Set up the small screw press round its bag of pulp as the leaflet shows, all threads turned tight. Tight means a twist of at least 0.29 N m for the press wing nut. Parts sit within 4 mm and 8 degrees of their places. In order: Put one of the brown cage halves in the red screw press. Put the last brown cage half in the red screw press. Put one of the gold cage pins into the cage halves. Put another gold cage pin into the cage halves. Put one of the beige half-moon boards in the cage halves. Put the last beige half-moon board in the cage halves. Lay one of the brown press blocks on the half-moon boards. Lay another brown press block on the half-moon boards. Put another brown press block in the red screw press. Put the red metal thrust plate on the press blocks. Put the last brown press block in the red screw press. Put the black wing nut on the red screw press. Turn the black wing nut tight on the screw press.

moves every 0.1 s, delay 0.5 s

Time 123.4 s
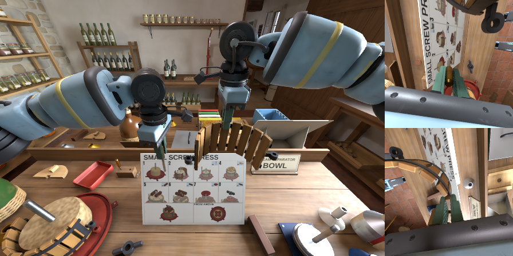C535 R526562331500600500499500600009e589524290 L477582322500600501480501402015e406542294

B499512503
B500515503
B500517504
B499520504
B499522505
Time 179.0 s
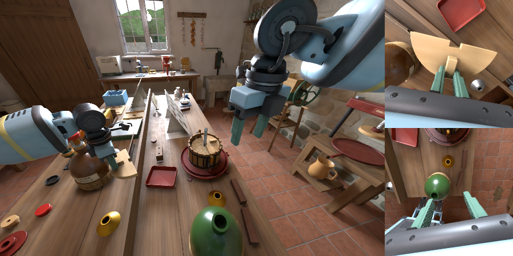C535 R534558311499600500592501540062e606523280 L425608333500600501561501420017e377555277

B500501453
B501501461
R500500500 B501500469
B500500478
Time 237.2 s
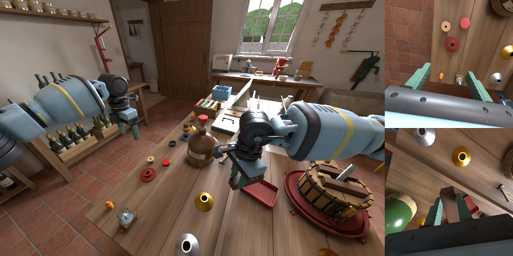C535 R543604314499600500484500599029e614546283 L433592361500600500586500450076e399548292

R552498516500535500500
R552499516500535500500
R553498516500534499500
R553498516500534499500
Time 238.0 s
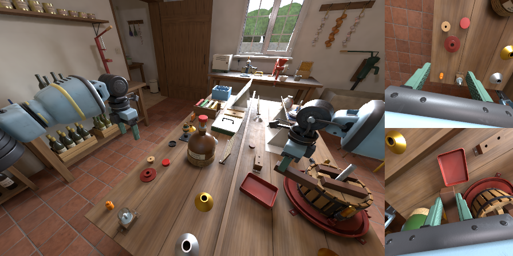C535 R590603328499600500578501562029e633548263 L433593361500600500586500450076e399548292

R552498516501534499500
R550501514500532499500
R546503511500528500500
R538510504500519500500
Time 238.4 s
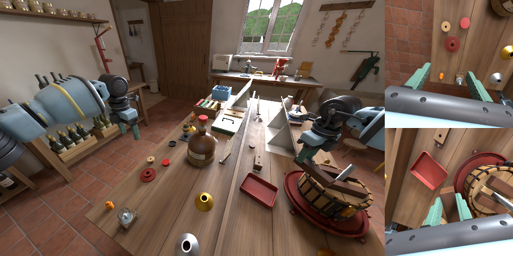C535 R613602335498600500599502514029e635549261 L433593361500600500586500450076e399548293

R530515499500510499500
R520515496500504499500
R511511497
R504505498
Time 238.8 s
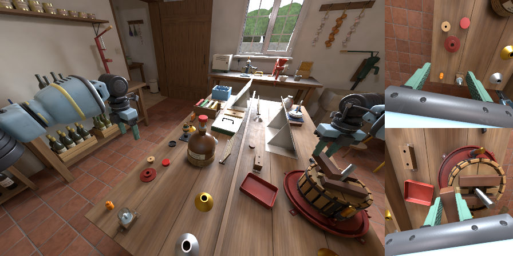C535 R634603341498600500594502466029e633549263 L433593361500600500586500450076e399548292

hold
hold
hold
R500502499
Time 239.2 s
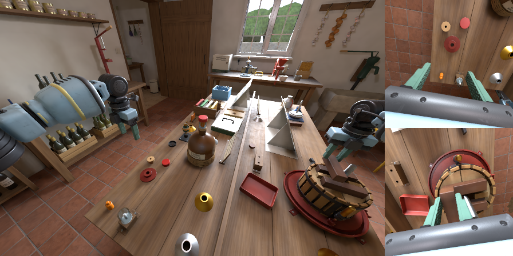C535 R644609340498600501590502457029e633552263 L433593361500600500586500450076e399548293

R501505499
R502509498
R502512498
R501511499
R500508500500500500510
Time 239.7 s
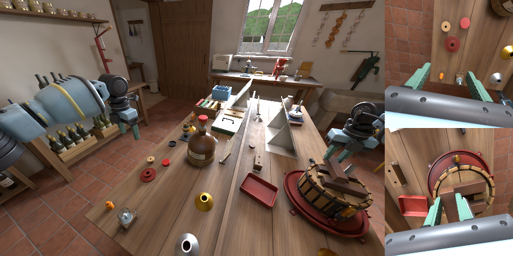C535 R644609340499600501590502457029e633552263 L433593361500600500586500450076e399548292

R500503500500501500509
hold
hold
R500500500
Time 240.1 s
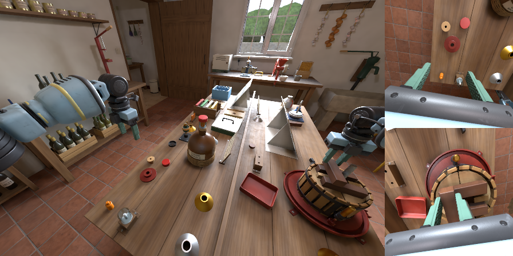C535 R645614339499600501590502457029e634554263 L433593361500600500586500450076e399548293

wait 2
R500494500 L501507500500500500497
R499487500500499500500 L502515501
R497479502500498500500 L502528501
R492476504500495500524 L504538502500501500500
R480480509500488500500 L505547502
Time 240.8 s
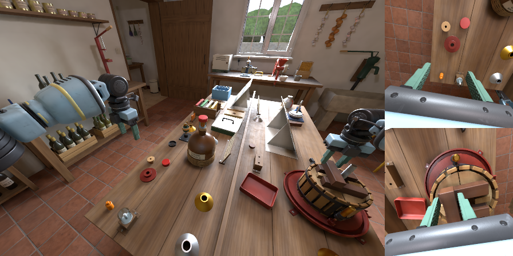C535 R645615339499600501590502456038e634554263 L434593361500600500586500450076e399548293

R469488513500482500500e492490511 L506549502
R460496517500477500500e489494515 L505551503501501500500
R455503519500473500500e486498519 L505550503
R454511519500472500500 L504550502500501500500
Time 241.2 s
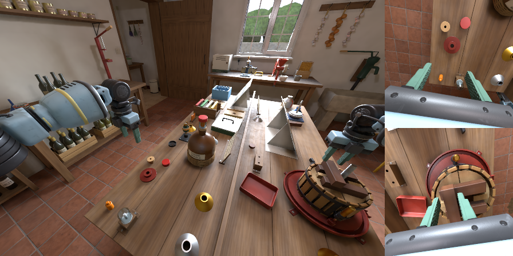C535 R644608340498600501591502458040e633552263 L434601361500600500586500450073e399554293

R456517519500472501500 L505548502e511520502
R459524518500472501500 L503544501e511519502
R461528517500472500500 L502537501501501500500e510518500
R463528516500473500500 L501527501e507513500
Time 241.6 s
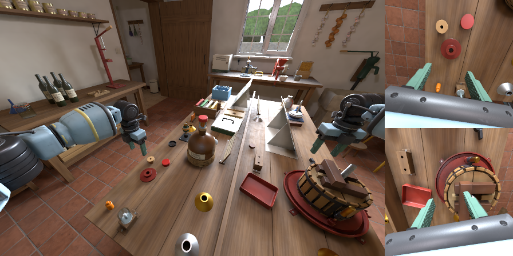C535 R630604346499600501599502487062e629549269 L437623363500600500586500448073e402565294

R467526514500476500500 L501518500
R476520510500482500500 L500508500
R484511507501489500500
R493506503501495500500
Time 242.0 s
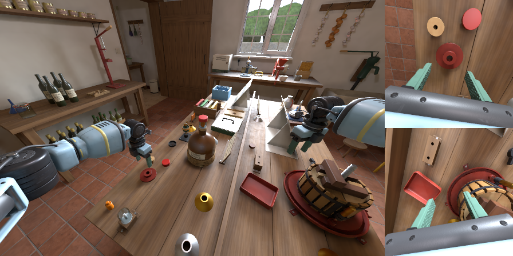C535 R611612353498600500596502529062e621553278 L438643363500600500585500448073e407573294

L500500499
hold
hold
L500505500500500500497
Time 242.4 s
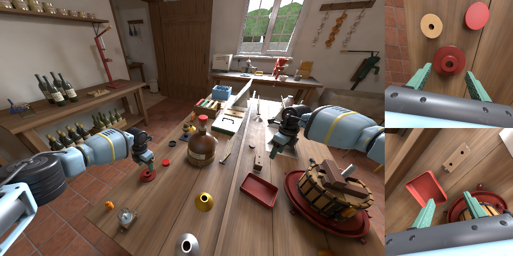C535 R598622359498600500582502558062e614557284 L439649363500600501585501447073e408575295

L500510499
R500500500 L500517499499500499500
L500521500
L500522500
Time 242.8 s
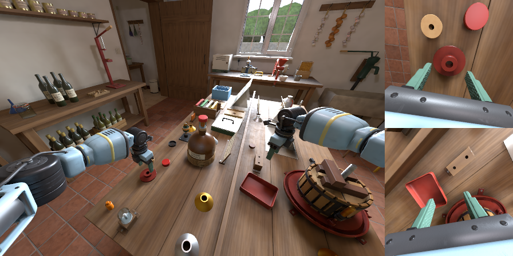C535 R597623359498600500580501560062e614557284 L438649363500600501585501447073e408575295

L500519500
L500513500
L500508500
L500503500
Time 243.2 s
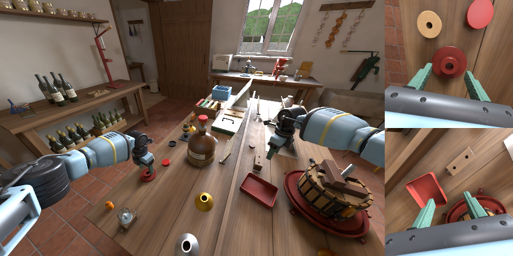C535 R597623359498600500580501560062e614557284 L438656363501600500585499447070e411579295

hold
L500500500500500500460
L499500500500500500460
L500500500500500500460
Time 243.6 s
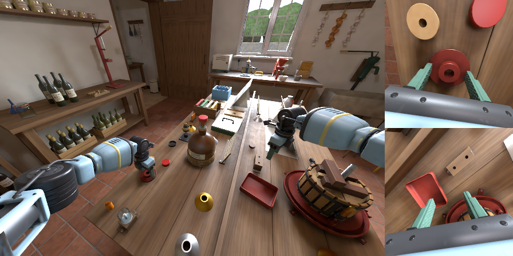C535 R597623359498600500580501560062e614557284 L438662363501600500585499447070e413583294

L500500500500500500460
L500500500500500500490
L500500500500500500490
L500500500500500500490
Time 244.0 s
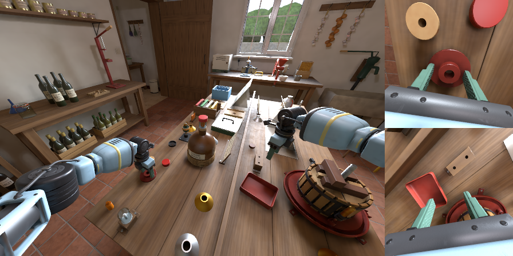C535 R597623359498600500580501560062e614557284 L438663363501600500585499447048e414583294

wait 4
R496498495 L500495500
R490496488 L500488500
R483492479 L502475498501502500500
R475489471 L505465495500505500490
R471487465 L509458491500509500490e482476499
R470487463 L513455487500513500490e481474498
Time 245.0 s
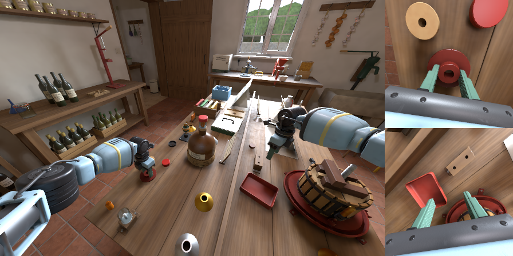C535 R597623359498600500580501560062e615557284 L438663363501600500585499447042e413583294

R470488464499500501500 L515454483500517500500e482475497
R472489467 L518455480500518500500e485477497
R479491475 L520455479500518500500e488478497
R488495484 L522459477500518500500e492481498
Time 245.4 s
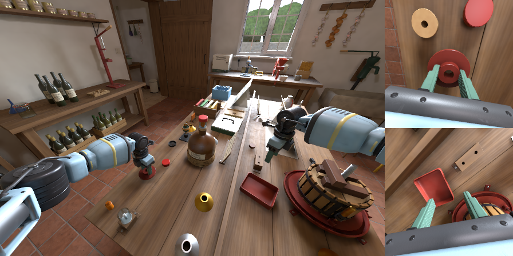C535 R588619349499600501580501560062e621554278 L440652361500600500582500443041e406576294

R494497493 L524461475500518500500e495482499
R498499498 L527463473500519500500e497483500
L527465471500519500500e500484501
L527465471500518500500e503484502
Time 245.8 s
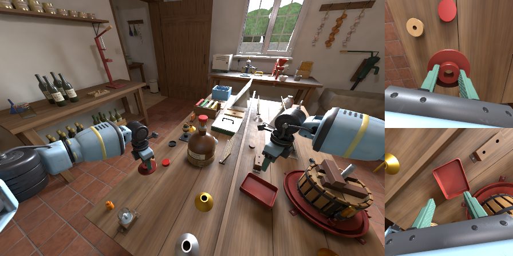C535 R576614335499600500580501560062e625551274 L447632354500600501565501424041e400566293

L527463472500518500500e506482503
L527465472499518500500e508483504
L526466473499517500500e509483504
L524468476500516500500e510485504
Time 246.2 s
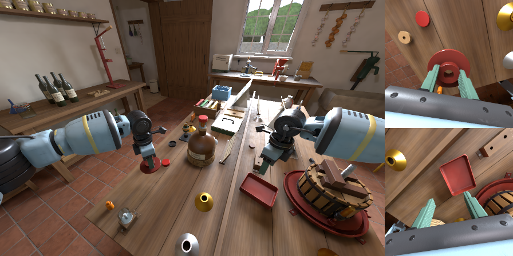C535 R574613332499600500580501560062e625551273 L457616342500600501542501409041e398558292

L518476482500512500500e509488503
L512484488500508500500
L505492494
hold
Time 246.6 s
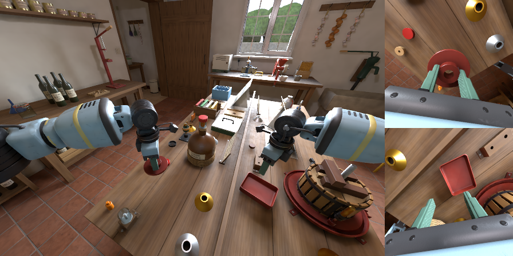C535 R574613332499600500580501560062e625551273 L469601330500600501516501401041e401551293

hold
hold
hold
B498498497
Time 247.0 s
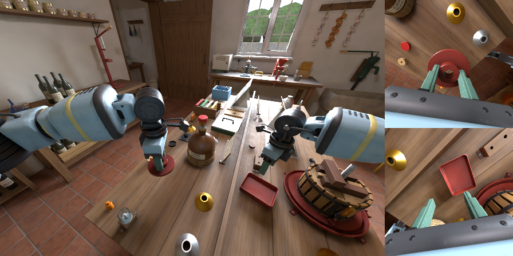C535 R574613332498600500580501560062e625551273 L475593323500600501500501400041e404547295

B495494492
B491490486
B488485480
B484481475
B481478470
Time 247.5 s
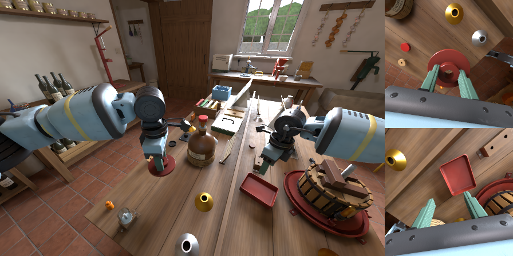C535 R574613332499600500580501560062e626551273 L475593323500600501500501400041e404547294

B478475465
B476472461
B473470458
B471468455
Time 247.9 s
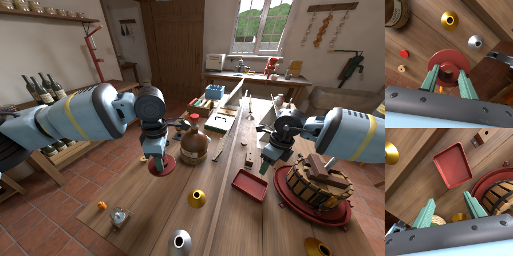C535 R574613332499600500580501560062e626551273 L475593323500600501500501400041e404547294

B469466452
B468464451
B468464450
B468464449
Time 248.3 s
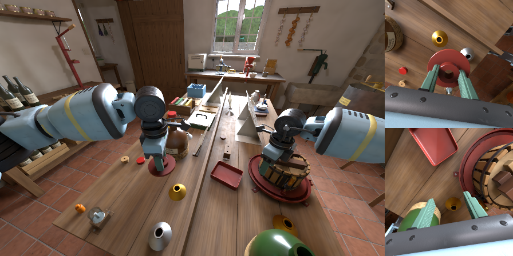C535 R574613332499600500580501560062e625551273 L475593323500600501500501400041e404547294

B467464449
B468464450
B469465452
B471467454
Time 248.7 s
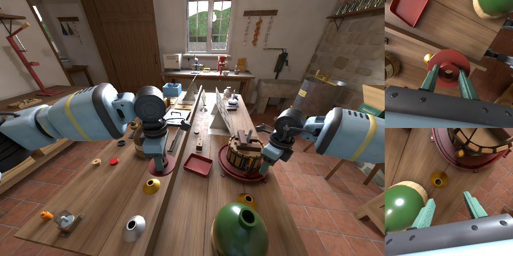C535 R574613332498600500580501560062e625551273 L475593323500600501500501400041e404547294

B472469457
L499499500 B475472460
B477475464
B480478468
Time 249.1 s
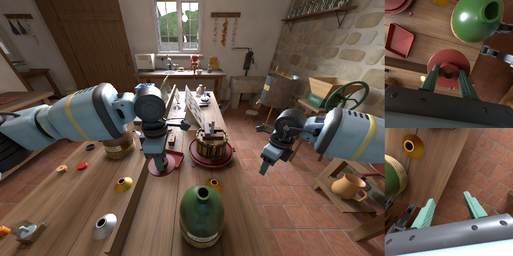C535 R574613332498600500580501560062e625551273 L475593323500600501500501400041e403547295

B484481474
B487484479
B490488484
B494493490
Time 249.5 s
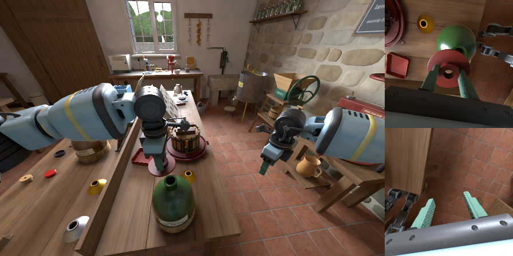C535 R574613332498600500580501560062e625551274 L475593323499600501500501400041e403547295

B498497496
B501497498
B503494497
B505489495
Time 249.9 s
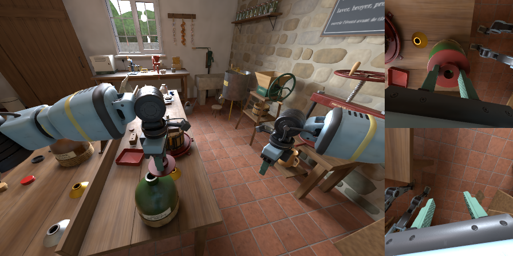C535 R574613332498600500580501560062e625551273 L475593323499600501500501400041e403547295

L503498500500501500500 B507483492
B509479489
B511475487
L500499500 B512471486
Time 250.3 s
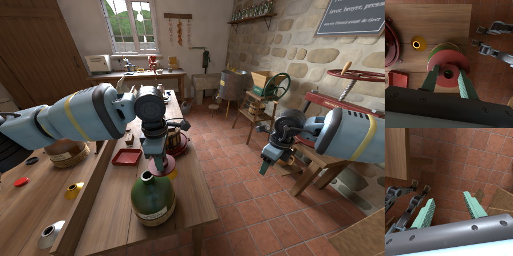C535 R574612332499600500580501560062e626551273 L476593323500600501500501400041e405547294

B514468484
B515466483
B515465482
B515464481
